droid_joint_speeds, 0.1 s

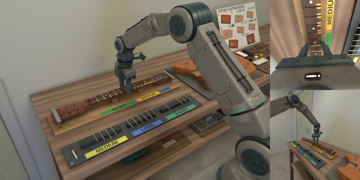R joints -4 48 1 79 0 53 -86, 671 44 53, 1 0 -100, -100 0 -1, 46. Torso joints 547. Base. Camera -46 468 650, 67 -45 -59, -54 -84 3

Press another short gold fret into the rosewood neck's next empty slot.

[0.00, -0.01, 0.00, 0.00, 0.00, 0.02, 0.00, 0.67, -0.001, 0.000, 0.000, 0.00]
